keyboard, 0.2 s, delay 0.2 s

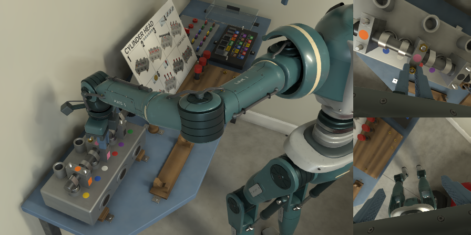R 443 526 1090, 0 100 0, 88 0 47, 110. L -151 773 637, 0 100 0, 19 0 98, 12. Base. Camera 942, 5 72 69, 100 -7 0

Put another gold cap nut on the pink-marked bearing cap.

L> z15
